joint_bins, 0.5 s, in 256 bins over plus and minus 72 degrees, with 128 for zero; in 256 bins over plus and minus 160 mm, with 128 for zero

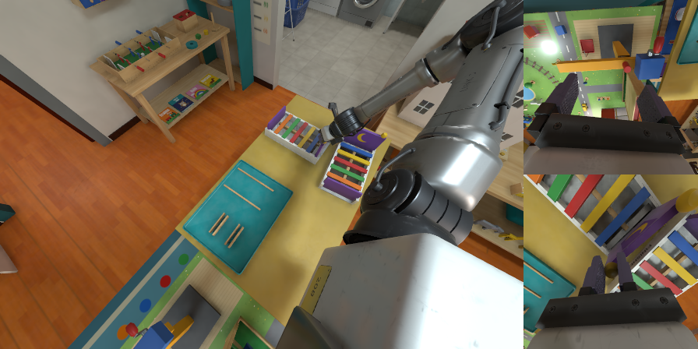R joints 14 111 -75 122 -150 26 102, 221 -595 178, 27 -21 -94, -62 -78 0, 22. L joints 12 78 -10 134 -99 94 29, 349 383 329, 8 -5 -100, -28 -96 2, 94. Torso joints 428. Base. Head -57 64. Camera 194 -51 795, 24 -36 -90, -84 -55 0

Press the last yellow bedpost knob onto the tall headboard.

129 126 127 127 126 129 129 4 128 128 128 128 128 128 128 255 128 128 128 128 128 128
